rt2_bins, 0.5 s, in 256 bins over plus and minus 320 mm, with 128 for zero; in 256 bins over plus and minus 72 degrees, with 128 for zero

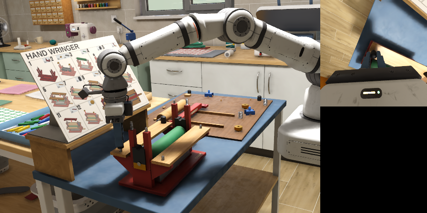R 495 583 142, 0 0 -100, 57 -82 0, 18. Base. Camera -148 1259 528, 56 -77 -30, -82 -57 -6

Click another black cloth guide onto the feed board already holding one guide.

0 128 128 122 128 128 128 255 128 128 128
